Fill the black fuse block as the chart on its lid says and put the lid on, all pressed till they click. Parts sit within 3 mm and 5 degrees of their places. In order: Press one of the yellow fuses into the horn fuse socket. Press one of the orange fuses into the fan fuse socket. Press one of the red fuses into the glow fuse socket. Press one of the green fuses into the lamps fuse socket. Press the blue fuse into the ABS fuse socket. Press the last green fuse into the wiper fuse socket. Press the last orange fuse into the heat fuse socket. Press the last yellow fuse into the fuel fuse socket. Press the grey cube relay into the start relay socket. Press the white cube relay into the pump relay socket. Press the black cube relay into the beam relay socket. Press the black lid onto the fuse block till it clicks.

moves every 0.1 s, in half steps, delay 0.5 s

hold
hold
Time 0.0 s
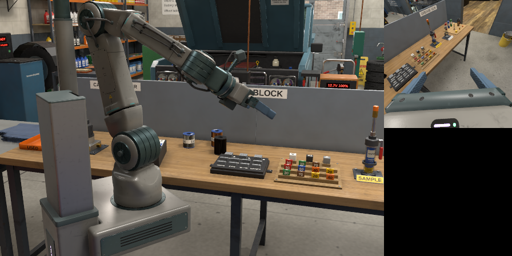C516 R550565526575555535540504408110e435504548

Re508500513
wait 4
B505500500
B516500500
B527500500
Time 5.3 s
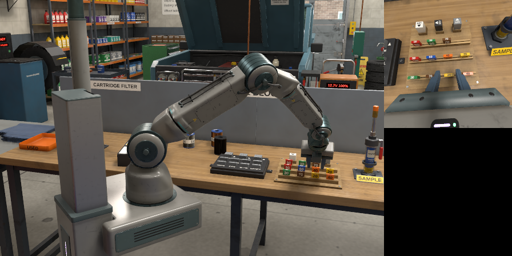C516 R619640613517581556596501470038e548542541

R500504500
hold
hold
hold
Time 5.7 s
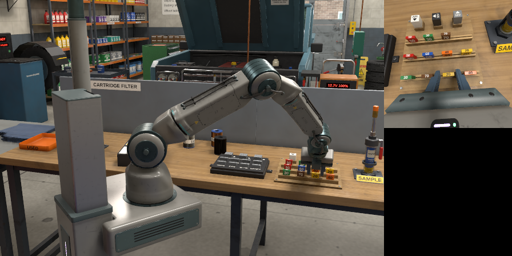C516 R619647613517581556596501470038e551546541

R500500500500500500462
hold
hold
hold
R500484500
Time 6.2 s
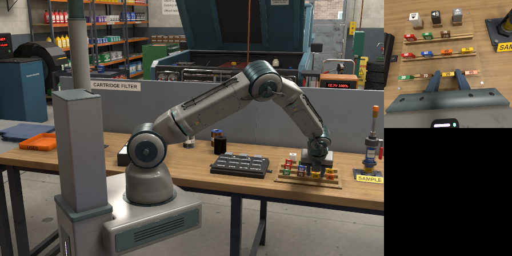C516 R619648613517581556595501470038e551547541

R500458500
R488432504
R469416511
R442424522
